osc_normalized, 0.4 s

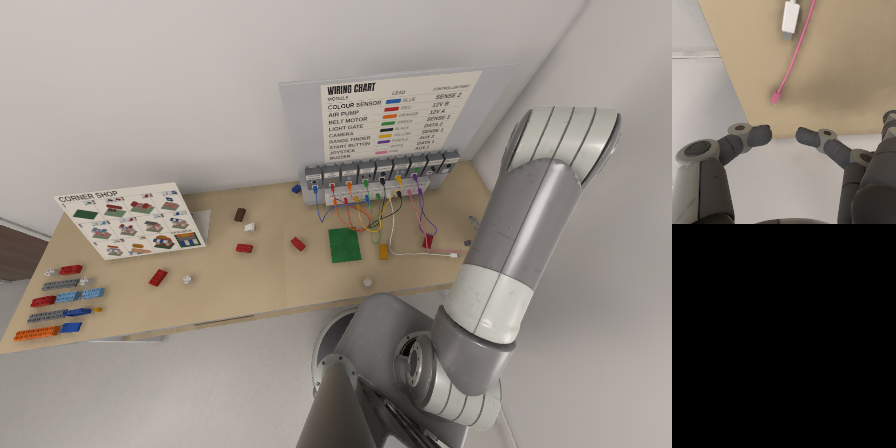R 607 -134 108, 32 -30 -90, 78 62 7, 28, tips 0 -27 158, 30 124 157, 0 25 160, -30 125 157. Base. Head 33 62. Camera -6 192 923, 39 26 -88, 54 -84 0

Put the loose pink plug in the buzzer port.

[0.011, -0.027, -0.151, 0.000, 0.000, -0.041, 0.77, 0.000, 0.034, -0.013, 0.000, -0.022, 0.022, 0.000, -0.046, -0.018, 0.000, -0.019, 0.019, 0.000, 0.000, 0.000, 0.000, 0.000]
